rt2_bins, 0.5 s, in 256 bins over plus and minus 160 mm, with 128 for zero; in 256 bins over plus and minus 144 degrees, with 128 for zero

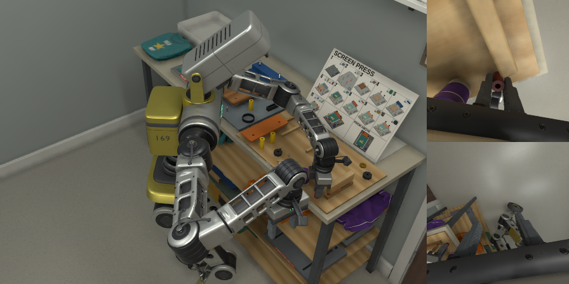R 299 -389 1056, 0 0 -100, -83 -56 0, 60. L 458 -46 837, 0 0 -100, 5 -100 0, 19. Base. Camera 176 -1167 2051, -6 75 -66, 100 7 -1

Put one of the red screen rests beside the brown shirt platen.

0 128 128 128 128 128 128 116 123 140 175 128 128 129 225 128 128 128
